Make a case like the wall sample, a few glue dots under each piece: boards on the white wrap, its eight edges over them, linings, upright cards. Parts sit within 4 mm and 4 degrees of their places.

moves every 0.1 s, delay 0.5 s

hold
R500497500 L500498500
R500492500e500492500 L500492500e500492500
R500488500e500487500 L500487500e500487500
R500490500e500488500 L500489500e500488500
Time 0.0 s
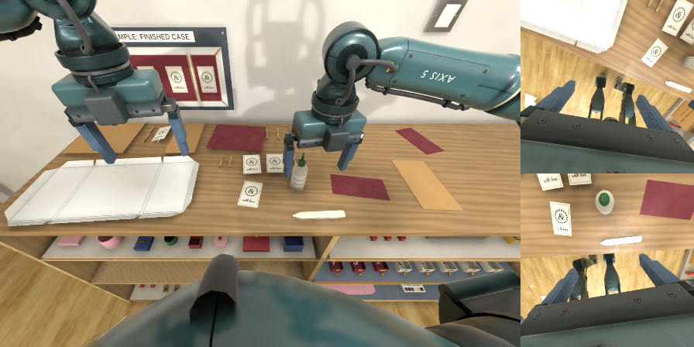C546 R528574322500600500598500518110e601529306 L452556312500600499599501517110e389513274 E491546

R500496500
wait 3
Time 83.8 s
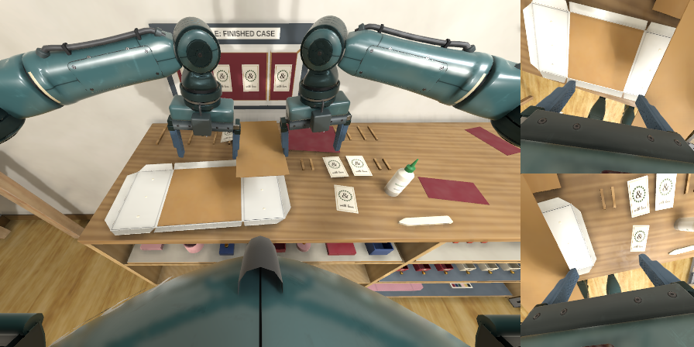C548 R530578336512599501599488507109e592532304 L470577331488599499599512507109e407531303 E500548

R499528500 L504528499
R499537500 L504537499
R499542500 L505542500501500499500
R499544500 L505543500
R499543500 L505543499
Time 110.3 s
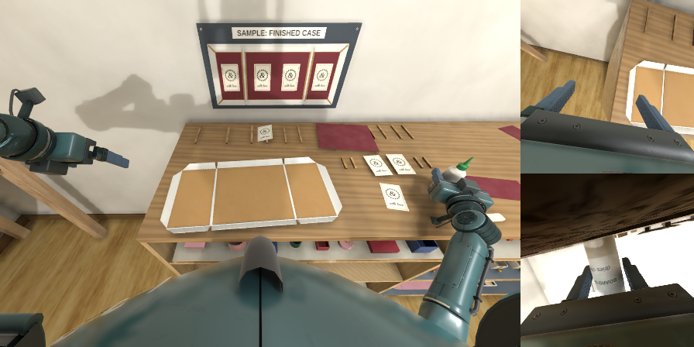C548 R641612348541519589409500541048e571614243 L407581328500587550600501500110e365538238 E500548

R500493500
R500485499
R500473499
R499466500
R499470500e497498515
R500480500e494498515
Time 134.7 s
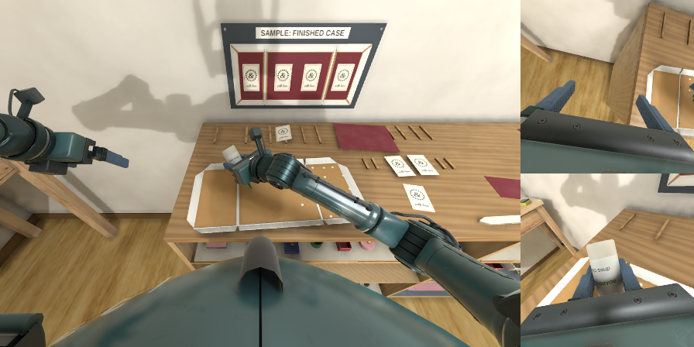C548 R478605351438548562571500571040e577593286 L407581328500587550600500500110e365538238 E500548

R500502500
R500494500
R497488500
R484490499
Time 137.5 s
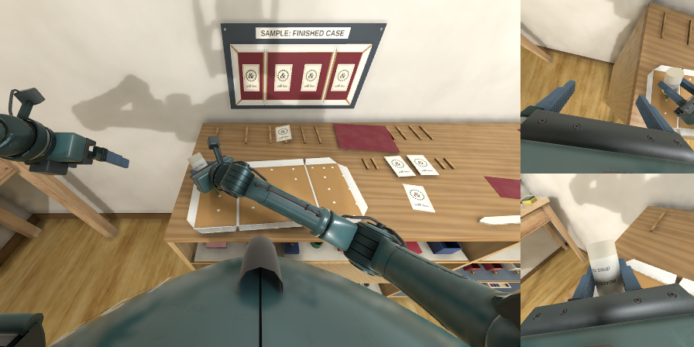C548 R453609350438548561570500571040e554596286 L407581328500587550600500500110e365538238 E500548

R498500527
R499506516
R501511505
R501509500
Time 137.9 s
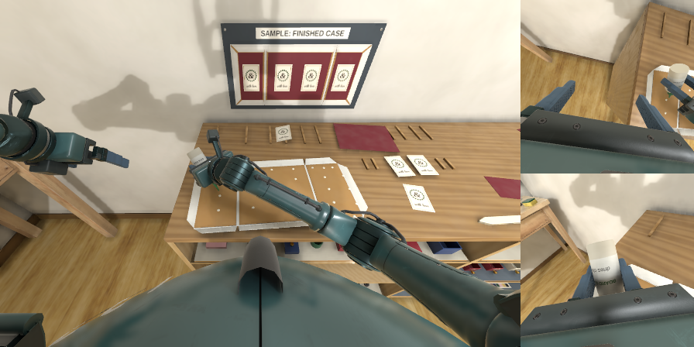C548 R453605353438548562570500571040e554594288 L407581328500587550600500500110e365538238 E500548

R500502500
R500494500e501497504
R500488500e502495505
R500490500e501496504
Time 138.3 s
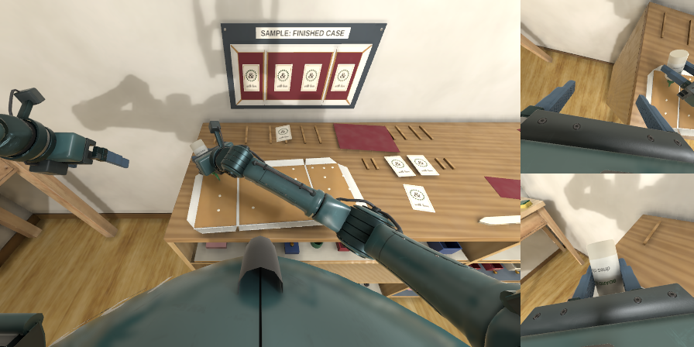C548 R452607362438549561570500571040e551590292 L407582328500587550600500500110e365538238 E500548

Re500498501
hold
hold
R507500512
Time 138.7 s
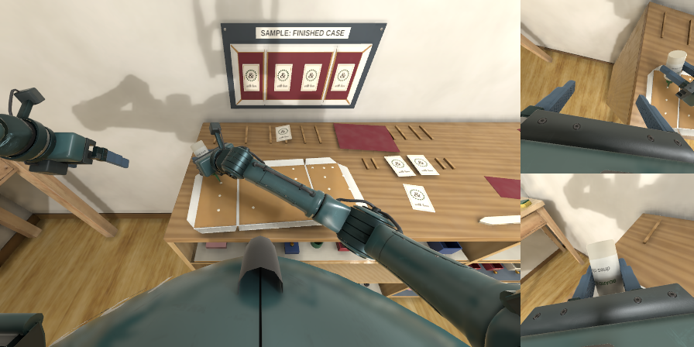C548 R452607362438548561570500571040e551590292 L407581328500587550600500500110e365537238 E500548

R513500524
R517500530500501500500
R515501527
R509506516
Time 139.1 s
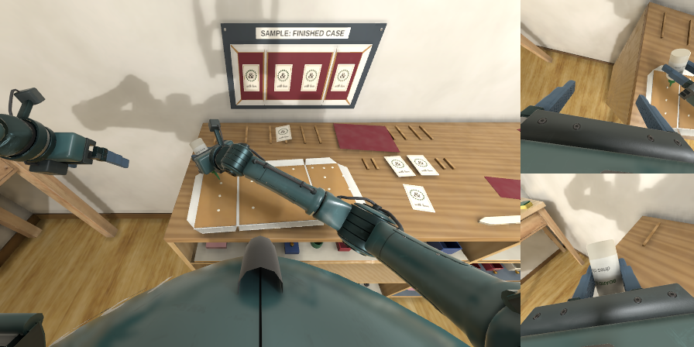C548 R452605362438549561570500571040e551589293 L407581328500587550600500500110e365538238 E500548

R503511505
R500509500
R500502499
R500494499
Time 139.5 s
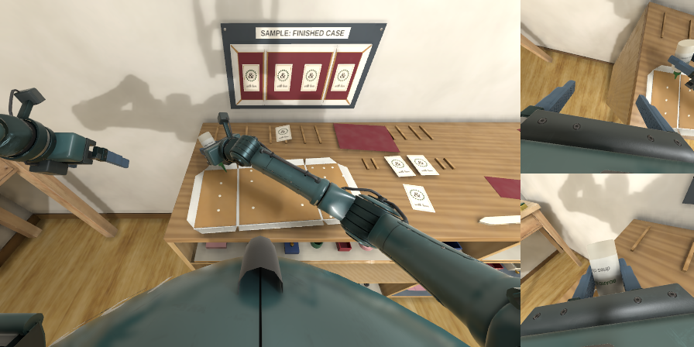C548 R457606372438549562571500571040e553586296 L407582328500587550600500500110e365538238 E500548

R498488500
R486489499
R474497498
R480507498
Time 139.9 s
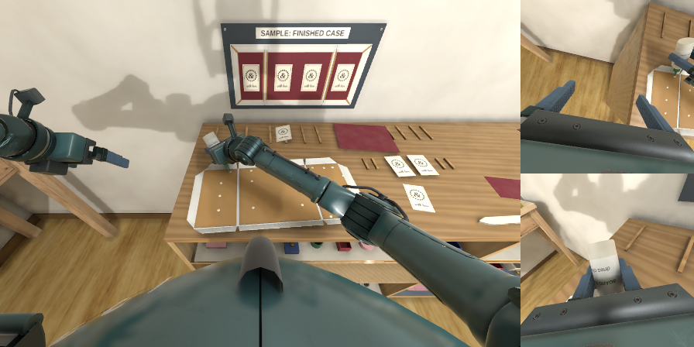C548 R459609375438549562571500571040e553585296 L407582328500587550600500500110e365538238 E500548

R493512499
R501509500
R501501500
R500494500
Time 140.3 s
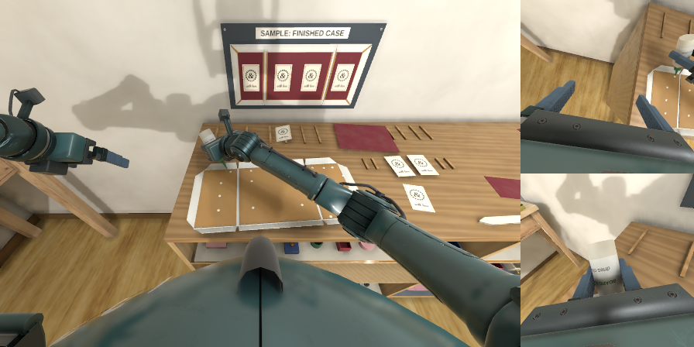C548 R454606374438549562571500571040e551584297 L407581328500587550600500500110e365538238 E500548

R497488500
R486490499
R475497498
R480506498
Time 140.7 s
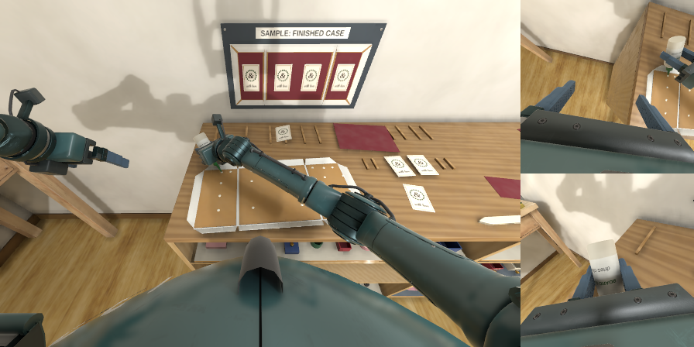C548 R451609374438549562571500571040e546584296 L407581328500587550600500500110e365538238 E500548

R493511499
R501510500
R500502500
R500494500e503496504
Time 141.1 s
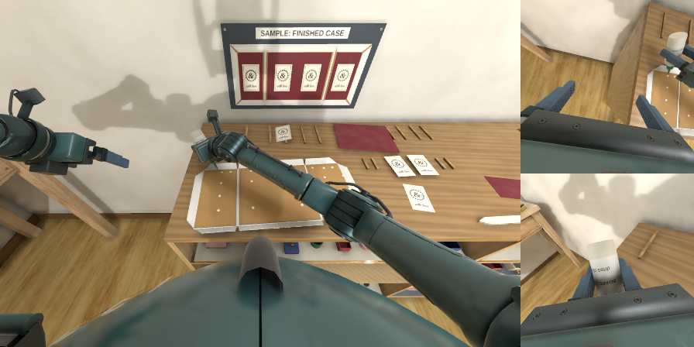C548 R445606374438549562571500571040e541582297 L407581328500587550600500500110e365538238 E500548

R498488496
R491490479
R483497464
R486507472
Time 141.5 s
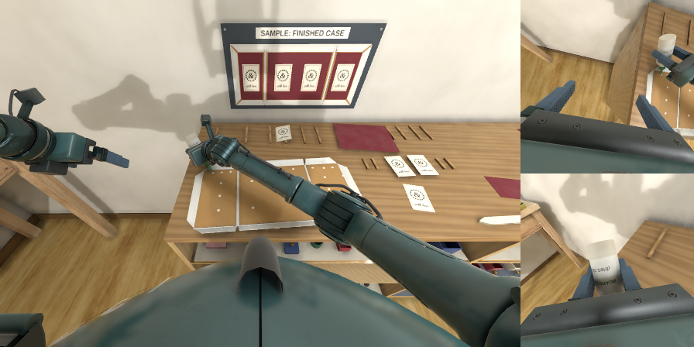C548 R444609373438549562571500571040e538582296 L407581328500587550600500500110e365538238 E500548

R494512490
R500510500
R500502500
R500494500
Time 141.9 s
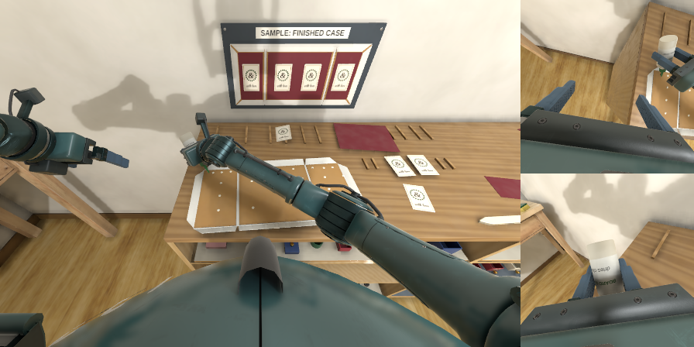C548 R440606365438549562571500571040e539585294 L407581328500587550600500500110e365538238 E500548

R500488498
R501489487
R502496475
R503500469
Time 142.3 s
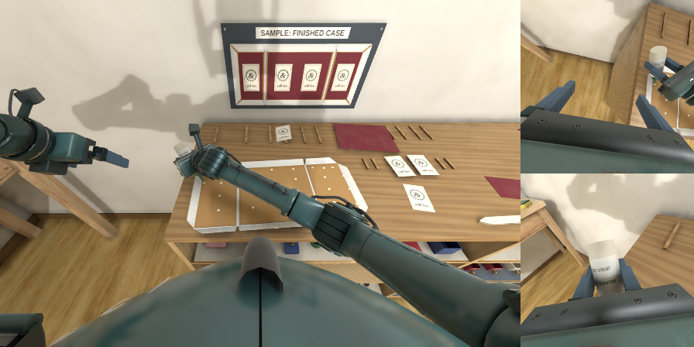C548 R438609363438549562571500571040e538587292 L407581328500587550600500500110e365538238 E500548

R503502471e510513491
R501507482e507508494
R500512494e502505495
R499509500
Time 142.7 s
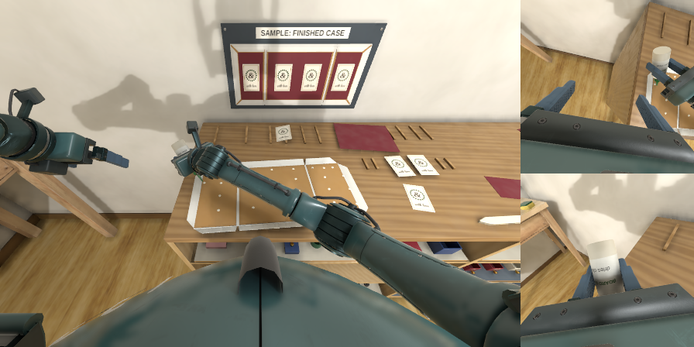C548 R439605359438549562571500571040e539587292 L407581328500587550600500500110e365538238 E500548

R500502500
R500494500
R500488498
R501489486
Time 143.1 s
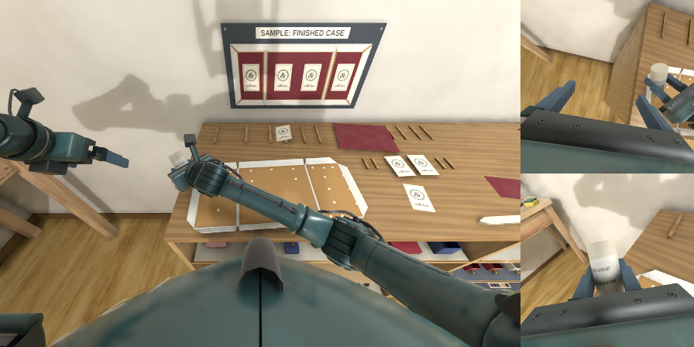C548 R440608349438548562571500571040e542593287 L407581328500587550600500500110e365538238 E500548

R502496474500499500500
R502500469
R502501471
R501507482
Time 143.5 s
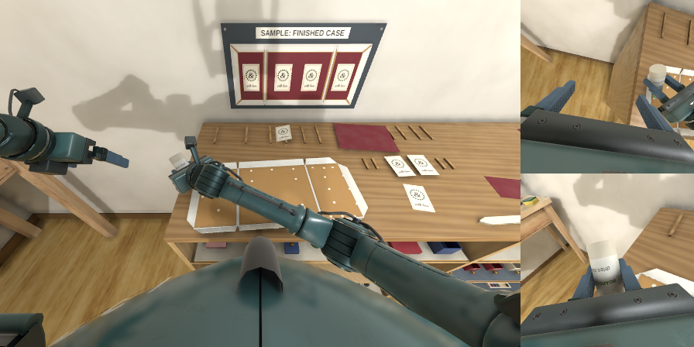C548 R440607349438548562571500571040e542593287 L407581328500587550600500500110e365538238 E500548

R500512494
R500510500
R500502500
R500494500
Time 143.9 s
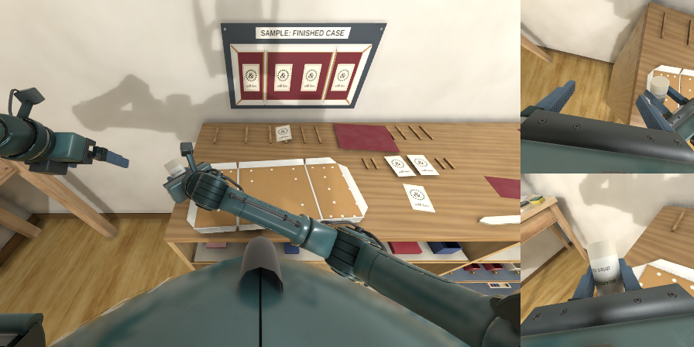C548 R441605337438548562570500571040e545598282 L407581328500587550600500500110e365538238 E500548

R502488497
R513490481
R523497467e523512488
R518506474
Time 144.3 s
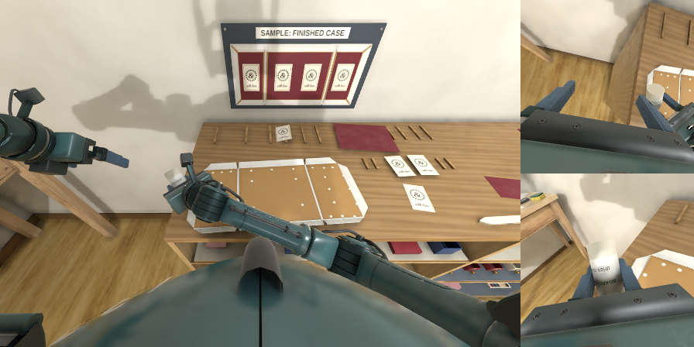C548 R441609335438549561570500571040e545599281 L407581328500587550600500500110e365538238 E500548

R506512491
R500510500
R500503500
R500494499
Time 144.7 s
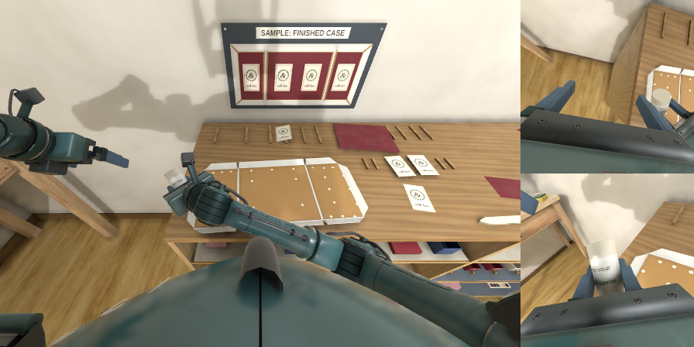C548 R445605330438548561570500571040e547600280 L407581328500587550600500500110e365538238 E500548

R502488500
R514490501
R526497503
R520506502
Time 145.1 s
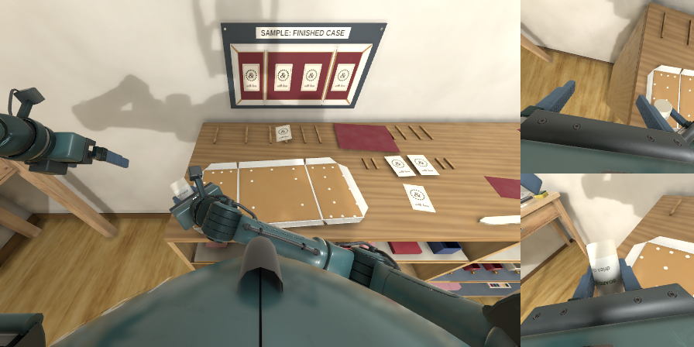C548 R448608325438548562570500571040e552603276 L407581328500587550600500500110e365538238 E500548

R507512501
R500510500
R500502500
R500493499
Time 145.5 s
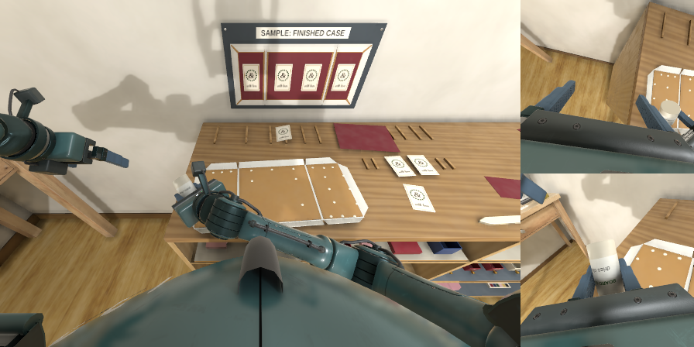C548 R452605326438548562570500571040e554603277 L407581328500587550600500500110e365538238 E500548

R500488500
R499491500
R500496500
R500499500
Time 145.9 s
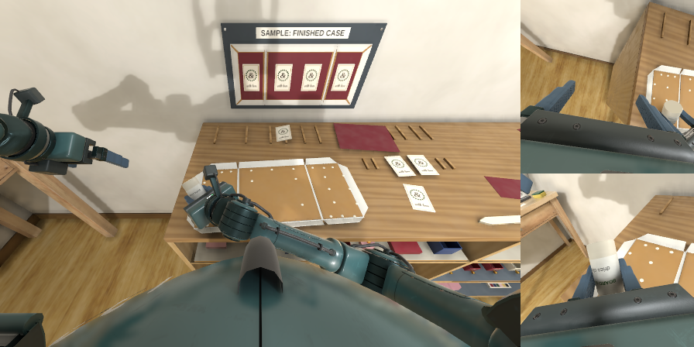C548 R455608326438548562570500571040e559604276 L407581328500587550600500500110e365538238 E500548

hold
R503500500
R517498498
R529497497e528498499
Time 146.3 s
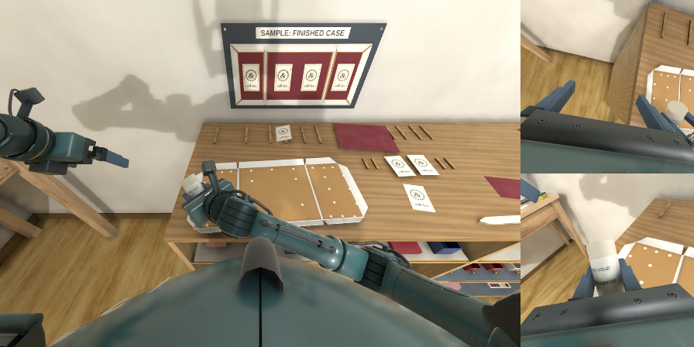C548 R455605326438548562570500571040e559603277 L407581328500587550600500500110e365538238 E500548

R522504498
R507511500
R500509500
R500501500
